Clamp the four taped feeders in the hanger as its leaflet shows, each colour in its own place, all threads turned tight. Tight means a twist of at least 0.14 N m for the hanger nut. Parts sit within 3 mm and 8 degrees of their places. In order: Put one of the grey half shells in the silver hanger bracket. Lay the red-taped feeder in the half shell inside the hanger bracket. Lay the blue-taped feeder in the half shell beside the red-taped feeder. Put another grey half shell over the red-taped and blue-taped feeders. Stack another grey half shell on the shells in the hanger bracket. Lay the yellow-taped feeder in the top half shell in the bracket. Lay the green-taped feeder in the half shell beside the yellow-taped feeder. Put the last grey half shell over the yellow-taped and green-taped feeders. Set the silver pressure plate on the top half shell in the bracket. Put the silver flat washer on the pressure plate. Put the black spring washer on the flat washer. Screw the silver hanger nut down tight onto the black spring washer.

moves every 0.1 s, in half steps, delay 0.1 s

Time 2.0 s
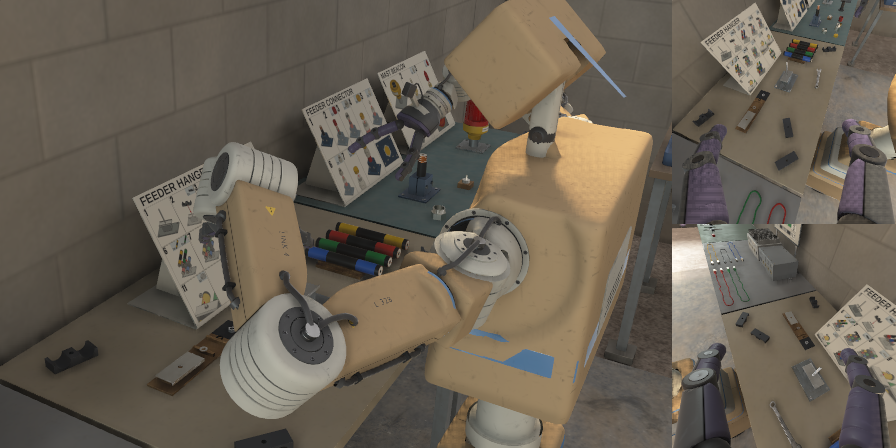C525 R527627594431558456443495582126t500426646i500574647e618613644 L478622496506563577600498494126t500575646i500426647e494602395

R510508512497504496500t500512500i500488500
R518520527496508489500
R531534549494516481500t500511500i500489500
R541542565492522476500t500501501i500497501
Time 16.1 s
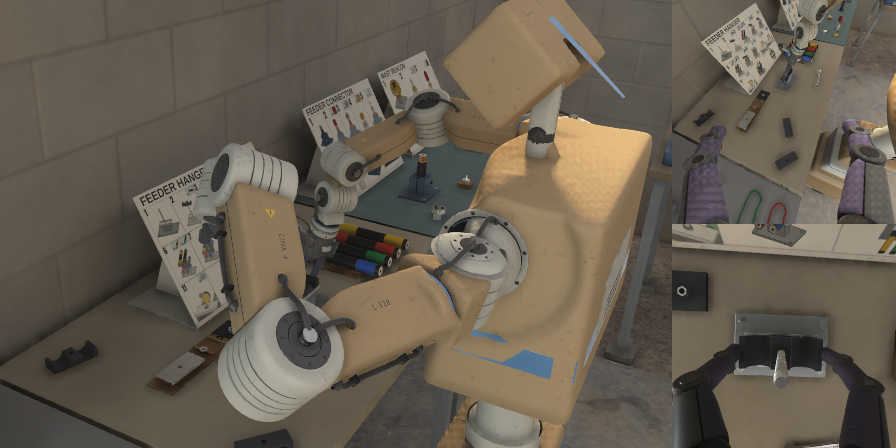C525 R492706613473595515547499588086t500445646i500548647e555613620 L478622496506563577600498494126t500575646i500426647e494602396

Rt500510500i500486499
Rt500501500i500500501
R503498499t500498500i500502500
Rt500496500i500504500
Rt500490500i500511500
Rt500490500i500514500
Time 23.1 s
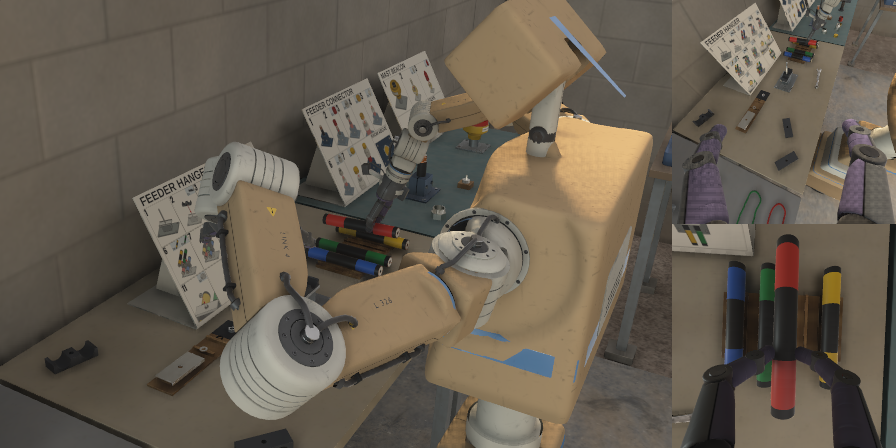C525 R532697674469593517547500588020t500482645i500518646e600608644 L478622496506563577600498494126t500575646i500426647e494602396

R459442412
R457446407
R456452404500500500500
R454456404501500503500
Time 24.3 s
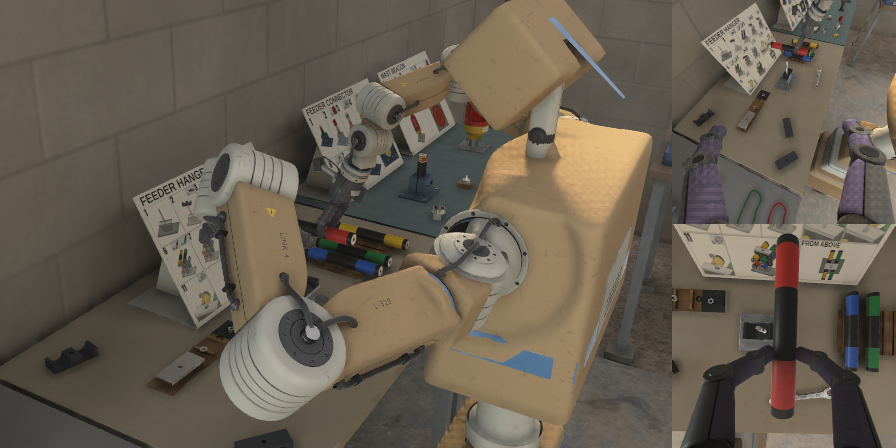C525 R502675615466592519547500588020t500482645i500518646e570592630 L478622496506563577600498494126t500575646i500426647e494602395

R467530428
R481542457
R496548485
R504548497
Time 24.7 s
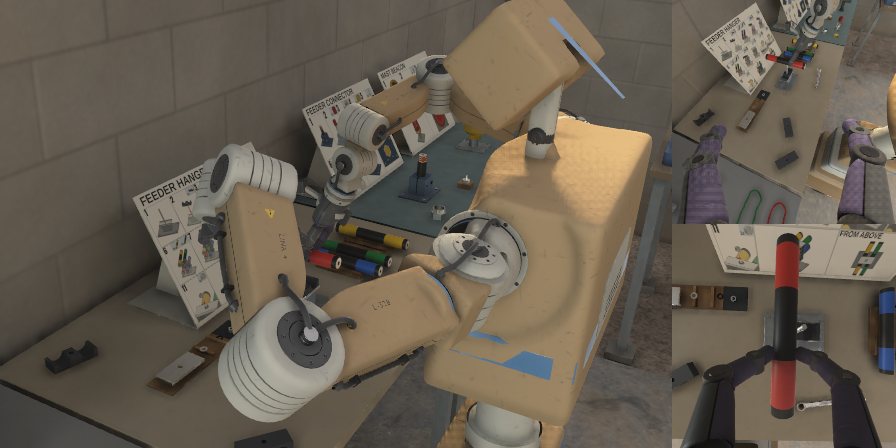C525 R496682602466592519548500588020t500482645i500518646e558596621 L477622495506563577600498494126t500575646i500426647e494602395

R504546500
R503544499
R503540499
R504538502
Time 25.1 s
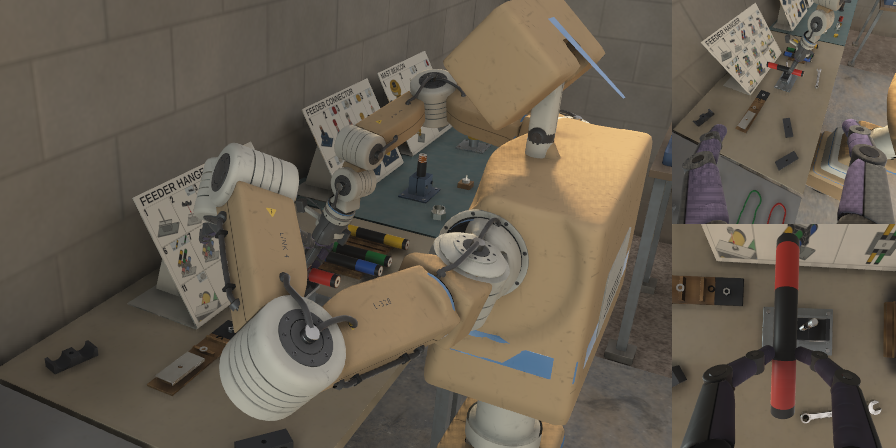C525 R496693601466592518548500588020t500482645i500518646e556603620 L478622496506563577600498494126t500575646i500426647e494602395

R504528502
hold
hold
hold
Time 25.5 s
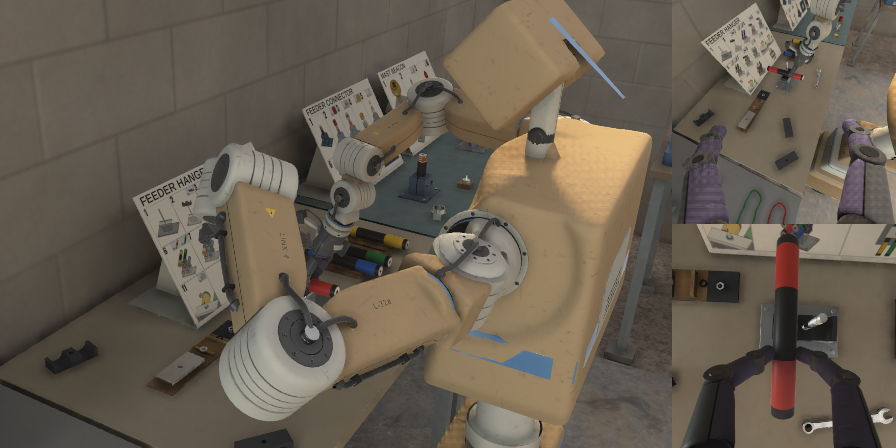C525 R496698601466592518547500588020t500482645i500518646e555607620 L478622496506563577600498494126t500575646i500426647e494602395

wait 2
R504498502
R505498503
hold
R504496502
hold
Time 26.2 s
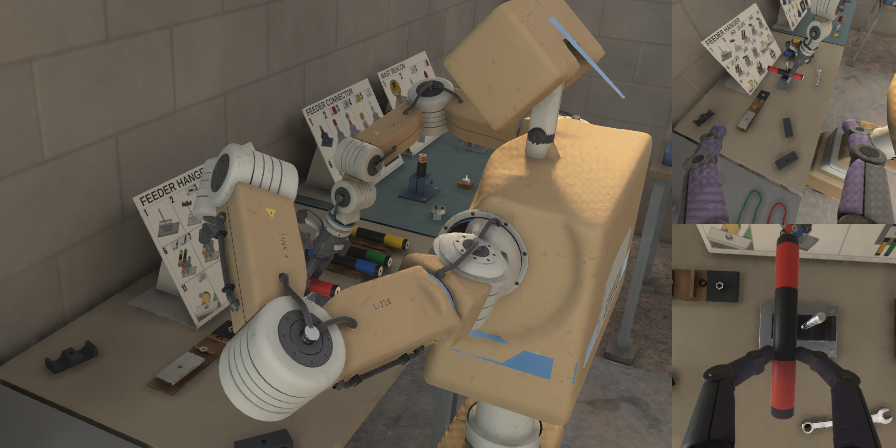C525 R496698602466592518547500588020t500482645i500518646e555607620 L478622496506563577600498494126t500575646i500426647e494602395

hold
R504498502
R503502504501502503500
R503510504
R504518502
R504522502
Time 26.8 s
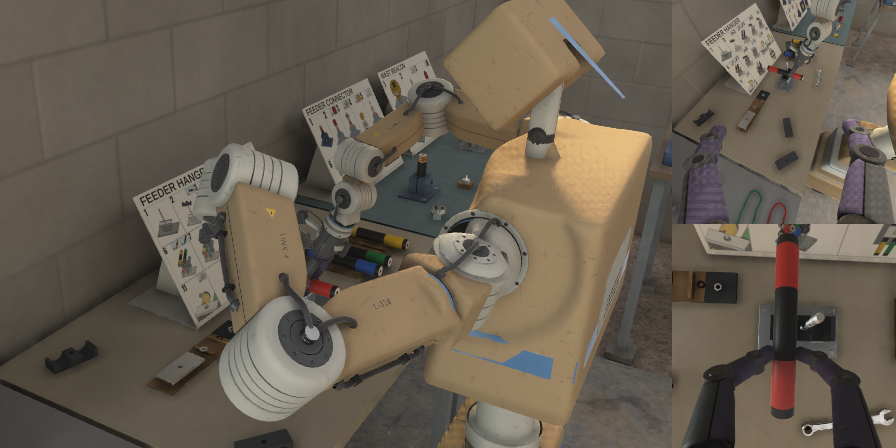C525 R496699602465592519548500588020t500482645i500518646e556608620 L478622496506563577600498494126t500575646i500426647e494602395

R504522500
R503514499
R503508499
hold
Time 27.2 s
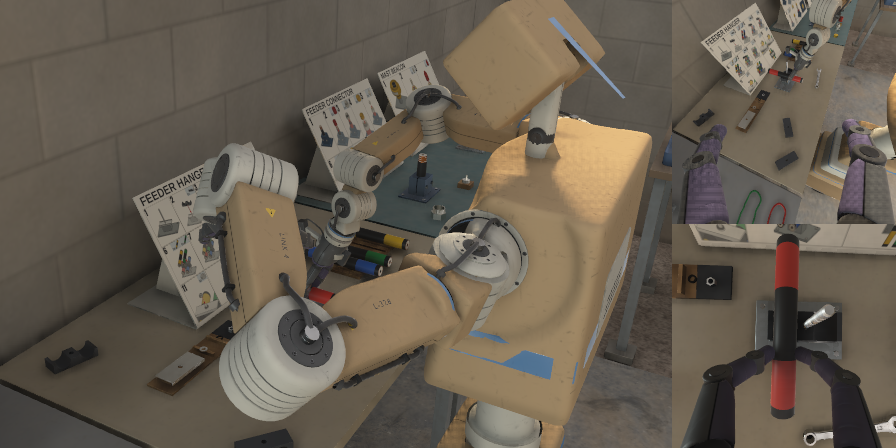C525 R496703602465592519548500588020t500482645i500518646e555611620 L478622496506563577600498494126t500575646i500426647e494602395

hold
hold
Rt500514494i500478491
Rt500501500i500499500
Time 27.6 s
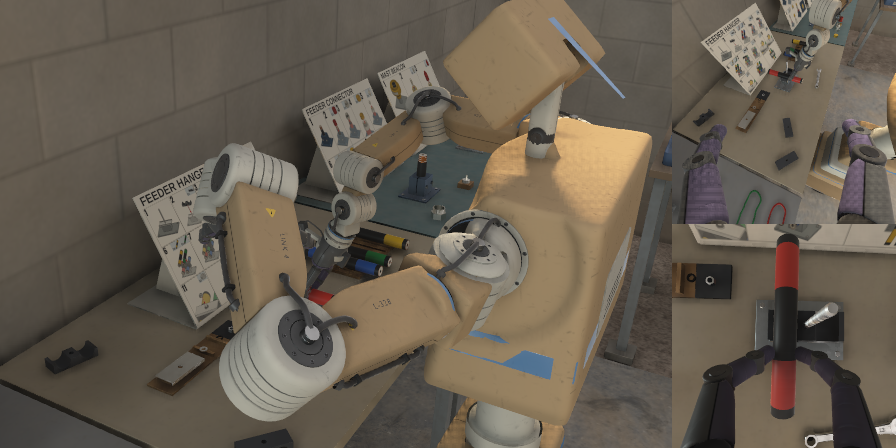C525 R496704602465592519548500588020t500482645i500518646e555611620 L478622496506563577600498494126t500575646i500426647e494602395

Rt500498500i500502500
Rt500496500i500504500
Rt500496500i500503500
Rt500497500
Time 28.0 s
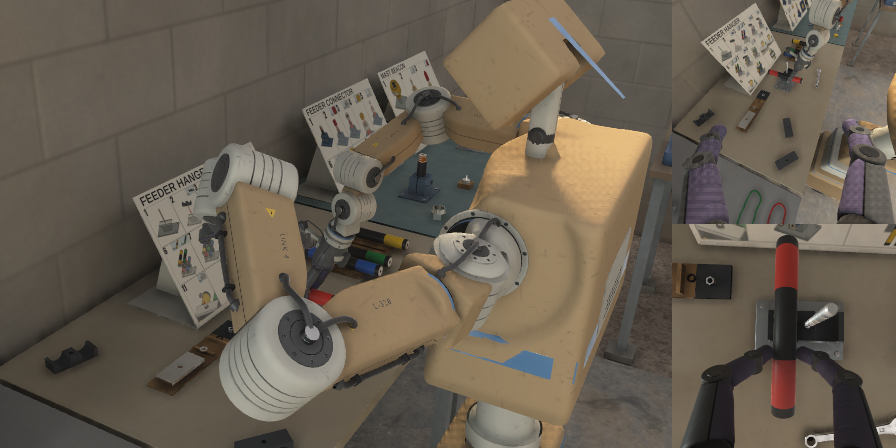C525 R496704602465592519548500588025t500480645i500521646e555611620 L478622496506563577600498494126t500575646i500426647e494602395

Rt500497500i500502500
Ri500502500
R502490501t500498500i500502500
R502474501
R510456512
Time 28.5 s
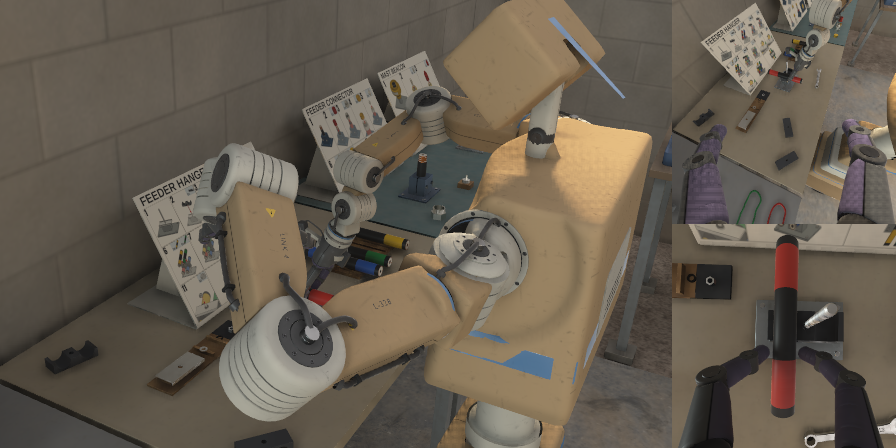C525 R496704602465592519548500588033t500475645i500524646e555611620 L478622496506563577600498494126t500575646i500426647e494602395

R520446532
R532452561499500497500
R541470583
R546490592e565486550
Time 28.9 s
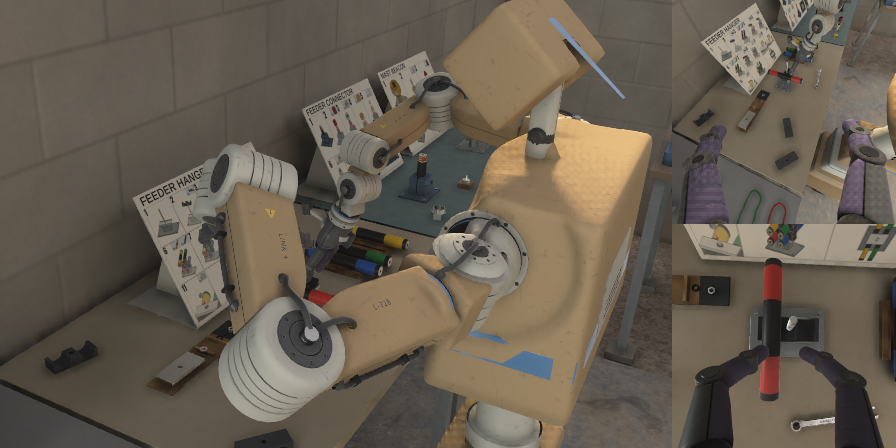C525 R499694609465592519548500588034t500475645i500525646e561605626 L478622495506563577600498494126t500575646i500426647e494602395

R549500596499498497500
R549504596
R549510596499500497500
R549516596499500497500
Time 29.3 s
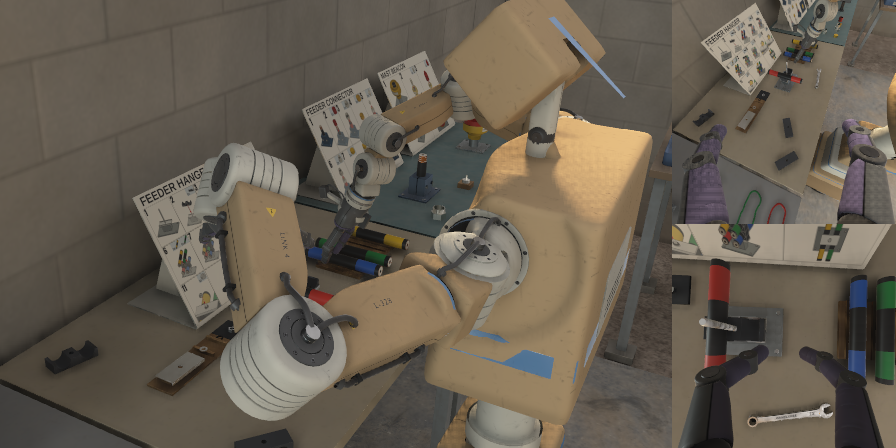C525 R508694628467593518547500588034t500475645i500525646e575603636 L478622496506563577600498494126t500575646i500426647e494602395

R547518595499500497500
R544522591499500497500
R541526583
R534530566
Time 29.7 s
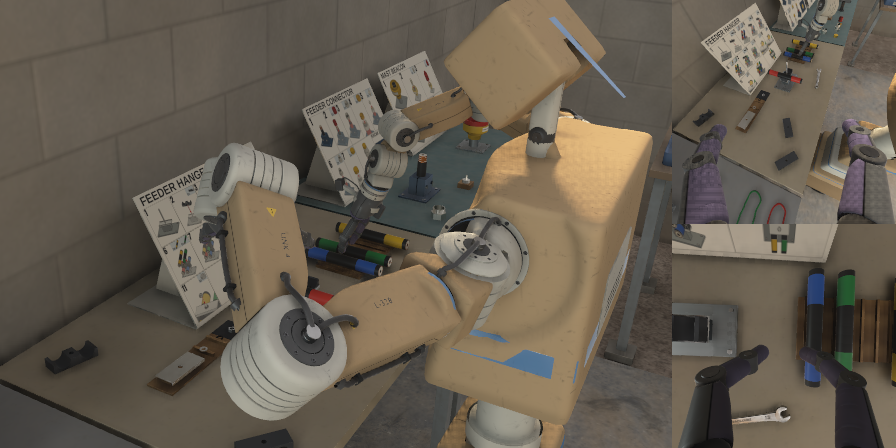C525 R518698648469593517547500588034t500475645i500525646e587606641 L478622496506563577600498494126t500575646i500426647e494602395

R524530541500500500500
R514522521
R505508507
hold
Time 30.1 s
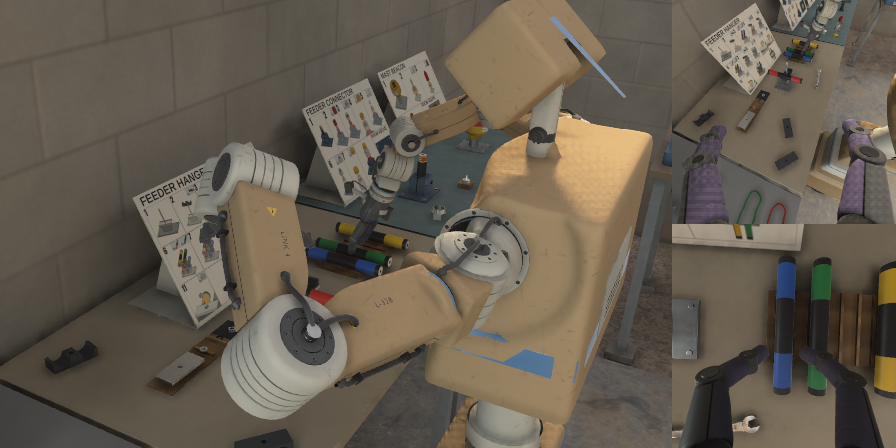C525 R523704658469594516547500588034t500475645i500525646e591610642 L478622496506563577600498494126t500575646i500426647e494602395

hold
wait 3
R501498498
R500498496
hold
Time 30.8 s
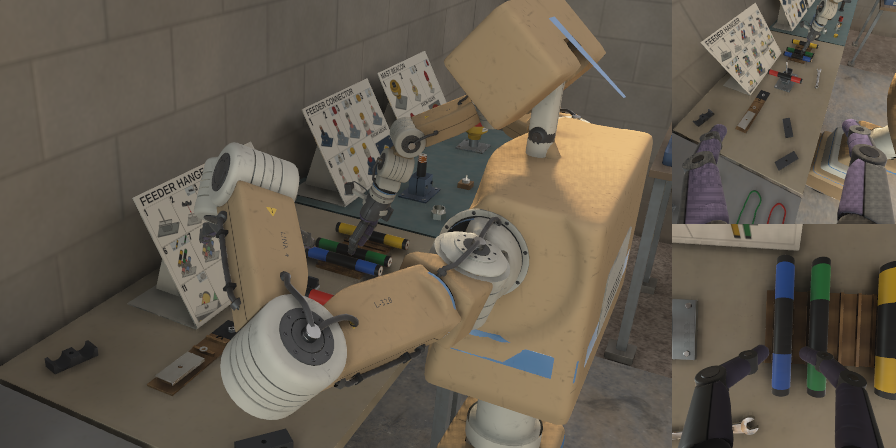C525 R523705658469594517547500588034t500475645i500525646e591610642 L478622496506563577600498494126t500575646i500426647e494602395

hold
hold
R503512499
R502528501
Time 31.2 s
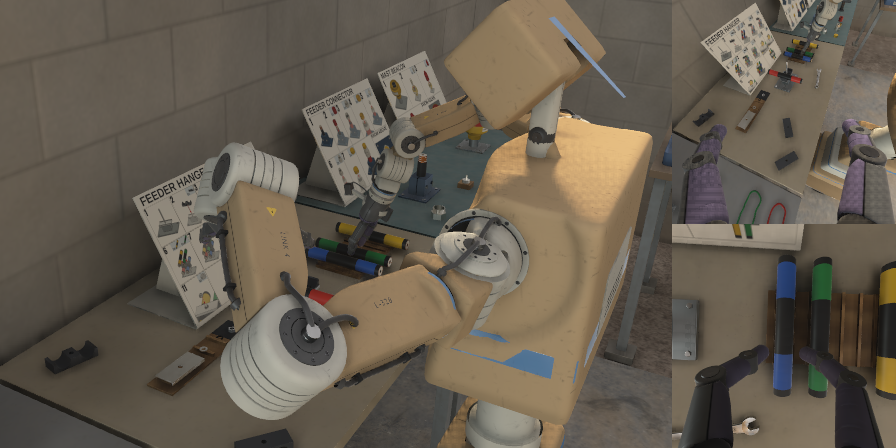C525 R523705658469594517547500588034t500475645i500525646e591610642 L478622496506563577600498494126t500575646i500426647e494602395

R503538499
R501538498
R503530499
R503518499
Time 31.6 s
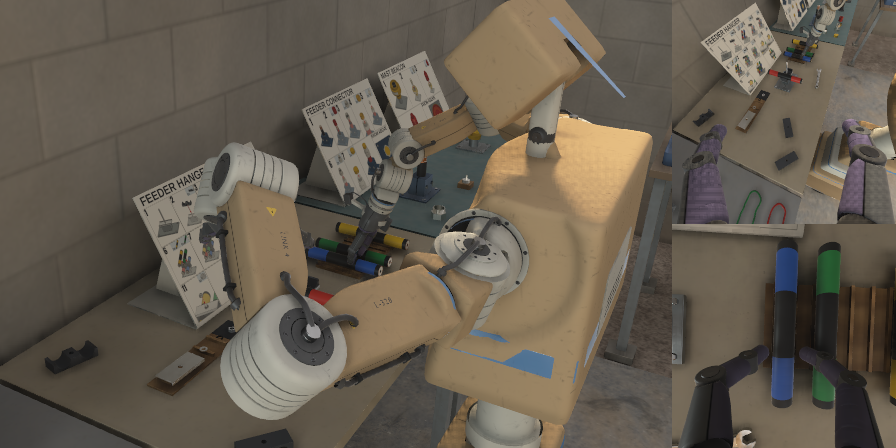C525 R522712658469594517547500588034t500475645i500525646e589614642 L478622496506563577600498494126t500575646i500426647e494602395

hold
hold
hold
Rt500504500i500495500
hold
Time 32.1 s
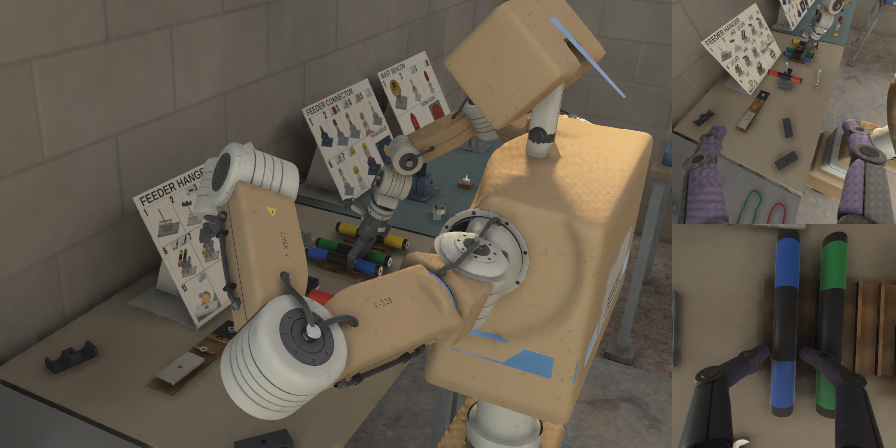C525 R522715658469594517547500588034t500475645i500525646e589615641 L478622496506563577600498494126t500575646i500426647e494602395

hold
Rt500503500i500495500
Rt500503501i500495500
Rt500501501i500499500
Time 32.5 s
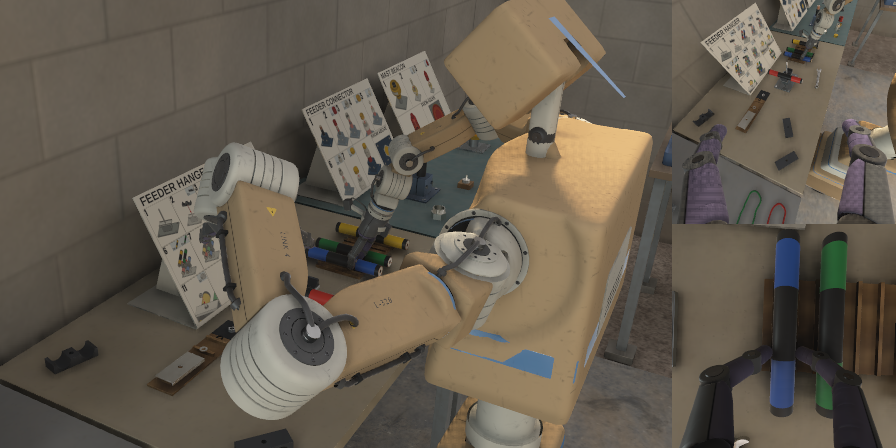C525 R522715658469594517547500588025t500479646i500520647e589615641 L478622496506563577600498494126t500575646i500426647e494602395

R503498499t500509497i500486495
Rt500520491i500471486
Rt500528486i500461477
Rt500526486
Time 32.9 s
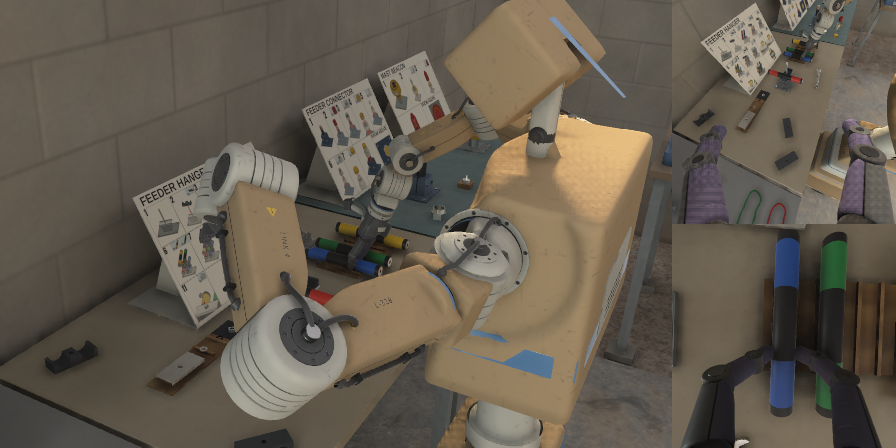C525 R522715658469594517547500588020t500481645i500518646e589615641 L478622496506563577600498494126t500575646i500426647e494602395

R503488499t500527486i500461477
R503474499
R498456495t500526487
R495444487
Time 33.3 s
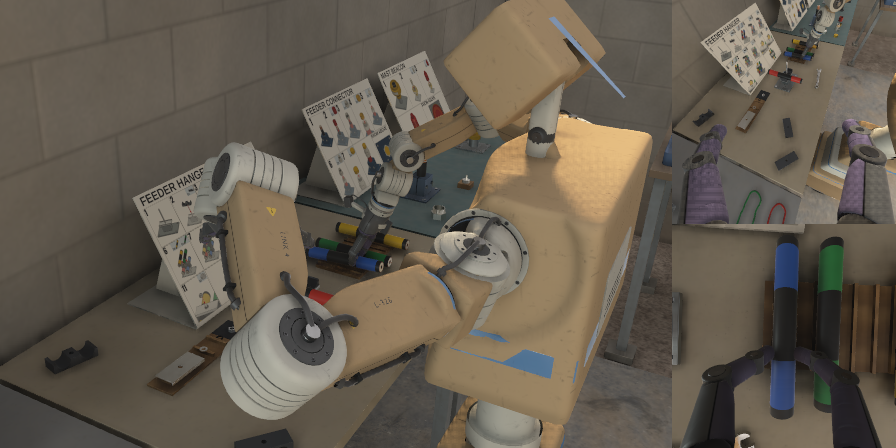C525 R523712658469594517547500588019t500482645i500518646e589614642 L478622496506563577600498494126t500575646i500426647e494602395

R486440464e490464497 Le496500503
R473444437
R463454417501500503500
R458462405
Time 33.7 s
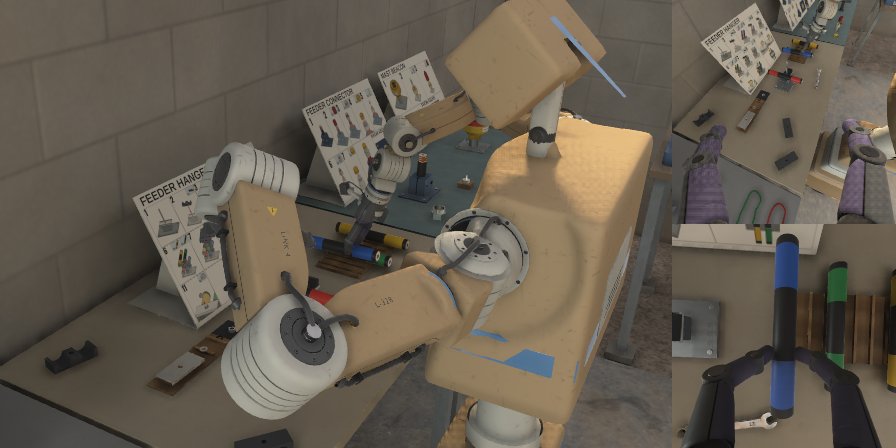C525 R518701648469593517547500588019t500482645i500518646e588608642 L478622496506563577600498494126t500575646i500426647e494602395

R459474404501500503500
R455480402501500503500
R459488404501500503500
R460492409501500503500
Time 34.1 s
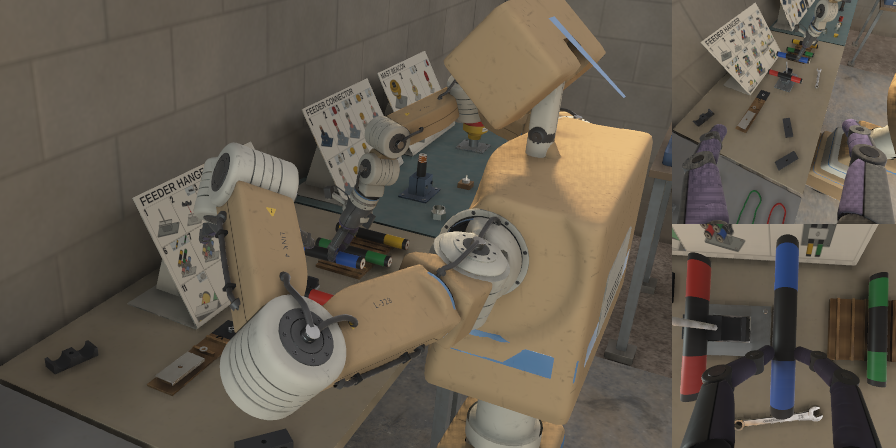C525 R509696629467593518547500588019t500482645i500518646e578605637 L478622496506563577600498494126t500575646i500426647e494602395

R468500421
R478510445
R489510472
R498504490
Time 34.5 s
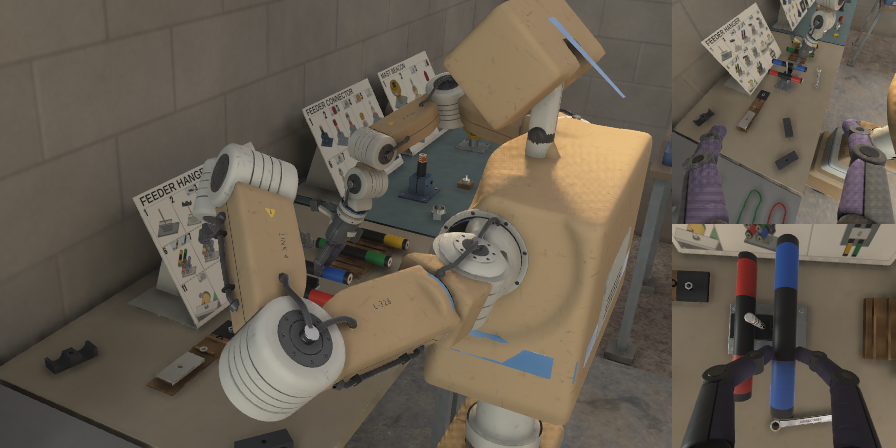C525 R502697614466592518547500588019t500482645i500518646e566606630 L477622495506563577600498494126t500575646i500426647e494602395

hold
hold
hold
hold
hold
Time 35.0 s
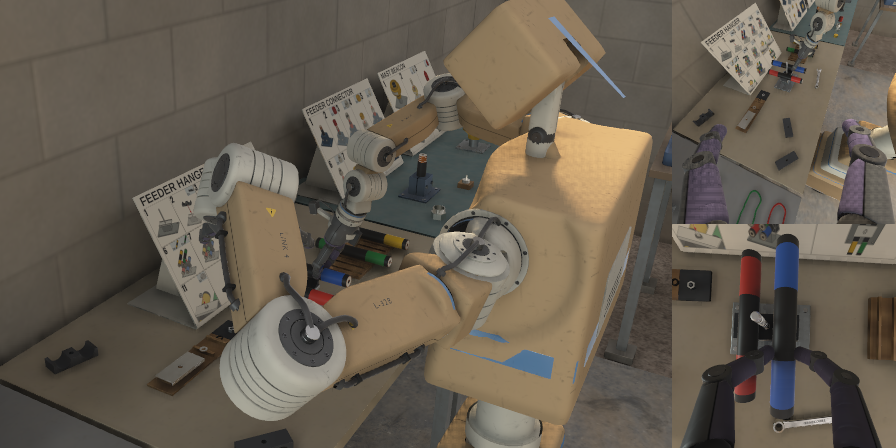C525 R502698614466592518547500588019t500482645i500518646e564607629 L478622496506563577600498494126t500575646i500426647e494602395

R504498504
hold
hold
hold
R503498499501500503500
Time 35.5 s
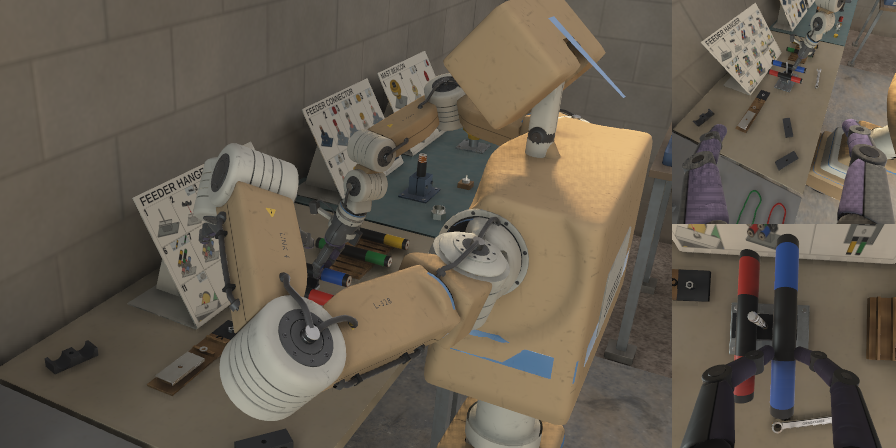C525 R502698614466592518547500588019t500482645i500518646e565607629 L478622496506563577600498494126t500575646i500426647e494602395

R502500496
R502508496
R503518499
R502522501e492508494
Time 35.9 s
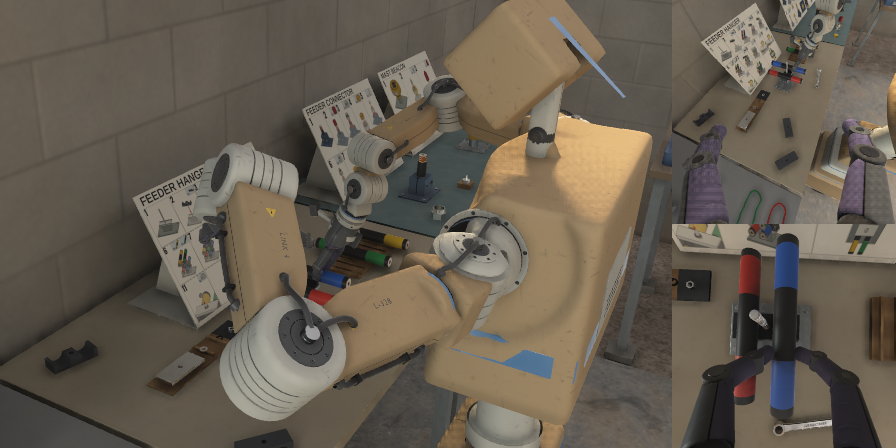C525 R502699613465592518547500588019t500482645i500518646e565608629 L478622496506563577600498494126t500575646i500426647e494602395

R502520501e492508494
R504514500e494510495 Le496500503
R504510500
hold
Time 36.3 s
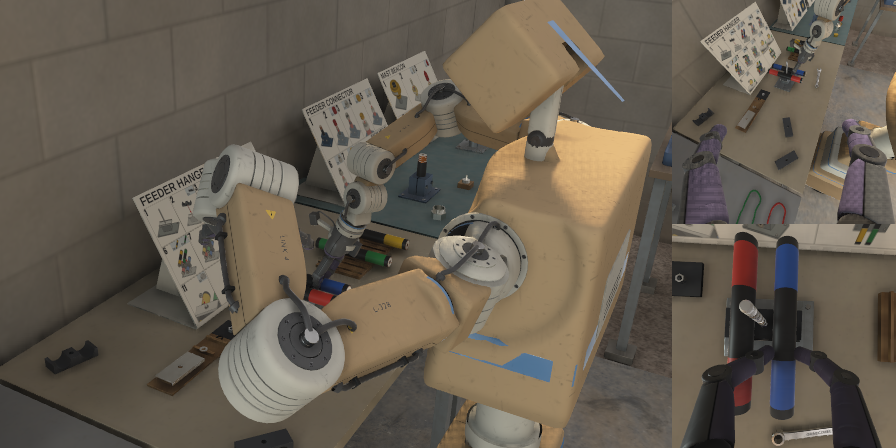C525 R502703614465592519547500588019t500482645i500518646e564610628 L477622496506563577600498494126t500575646i500426647e494603396

R504502500
hold
hold
Rt500514494i500479491 Lt500488500i500512500
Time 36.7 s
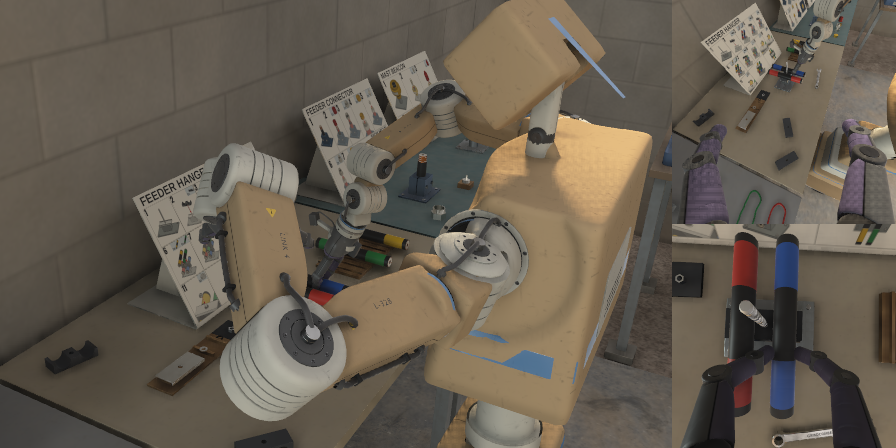C525 R502704614465592518547500588019t500482645i500518646e563610628 L478622496506563577600498494126t500575646i500426647e494602395

Rt500499500i500499500
Rt500498500i500502500 Lt500489500i500511500
Rt500496500i500504500 Lt500499501i500504501
Rt500497500i500504500 Lt500489502i500519502
